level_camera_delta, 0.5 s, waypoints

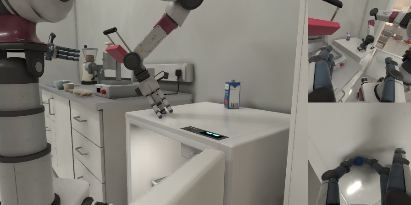R 33 171 942, 49 87 5, 10 0 -100, 21, tips 0 -23 144, 23 89 140, 0 16 146, -23 92 138. L -444 -86 1196, 93 10 -36, -34 -19 -92, 126, tips 0 76 145, 23 -74 147, 0 -74 147, -23 -74 147. Camera 1039, 0 15 99, 100 1 0

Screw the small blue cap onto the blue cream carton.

R511477504499503500485t500510497i500500500m500487496r500497502 L500500500500500500500
